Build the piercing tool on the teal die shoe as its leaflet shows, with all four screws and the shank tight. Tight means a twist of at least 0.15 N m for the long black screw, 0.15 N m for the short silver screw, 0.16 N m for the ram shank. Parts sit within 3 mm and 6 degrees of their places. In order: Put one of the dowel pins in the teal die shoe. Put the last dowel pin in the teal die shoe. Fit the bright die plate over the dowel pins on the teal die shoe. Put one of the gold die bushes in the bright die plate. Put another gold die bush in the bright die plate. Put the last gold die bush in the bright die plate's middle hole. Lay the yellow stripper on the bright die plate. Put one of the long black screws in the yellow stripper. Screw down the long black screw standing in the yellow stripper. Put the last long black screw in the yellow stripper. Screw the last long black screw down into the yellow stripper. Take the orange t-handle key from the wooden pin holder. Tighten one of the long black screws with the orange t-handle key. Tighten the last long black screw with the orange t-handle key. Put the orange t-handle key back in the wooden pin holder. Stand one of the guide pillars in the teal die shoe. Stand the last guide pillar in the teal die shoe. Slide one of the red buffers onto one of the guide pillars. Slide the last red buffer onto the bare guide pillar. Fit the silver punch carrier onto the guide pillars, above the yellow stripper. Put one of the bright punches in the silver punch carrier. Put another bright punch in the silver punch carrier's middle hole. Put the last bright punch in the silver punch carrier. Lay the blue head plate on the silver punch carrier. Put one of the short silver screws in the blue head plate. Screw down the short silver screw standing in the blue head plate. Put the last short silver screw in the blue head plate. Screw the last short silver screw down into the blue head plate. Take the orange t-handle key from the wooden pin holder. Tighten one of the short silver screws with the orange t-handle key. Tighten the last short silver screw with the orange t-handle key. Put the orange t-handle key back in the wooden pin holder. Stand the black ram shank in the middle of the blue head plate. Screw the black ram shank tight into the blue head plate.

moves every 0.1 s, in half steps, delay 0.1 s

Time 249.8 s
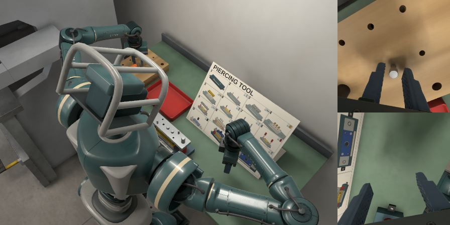C553 R547754384501600500470500405066e575694314 L451772534500600501600500505027e395695488

L500500498
hold
L500500500500500500473
hold
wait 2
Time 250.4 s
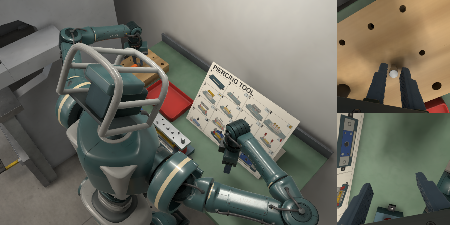C553 R547754384501600500470500405066e575694314 L451773534500600501600500505012e394695488

hold
hold
L500490500
L500472500
